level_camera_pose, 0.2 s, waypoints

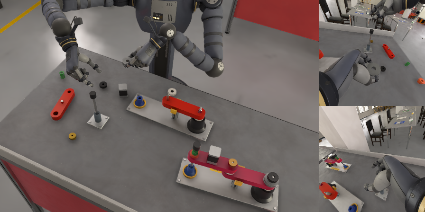R -204 816 816, 74 64 -19, -25 0 -97, 40, tips 15 9 124, 15 84 126, 6 44 75, -10 40 66, -21 39 60. L -94 929 1034, -70 69 16, 23 0 97, 26, tips 16 -17 124, 15 -72 125, 6 -45 63, -10 -42 57, -22 -41 51. Base. Camera 1077, 4 77 64, 100 -5 0
R449704454574564481475500403040t500500500i500500500m500500500r500500500l500500500 L476732509430569516523500597026t500500500i500500500m500500500r500500500l500500500 B500500500

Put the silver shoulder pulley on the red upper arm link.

Rt500501500r500500499 L486728501429569510513499599011t501485497i501513497r500499499
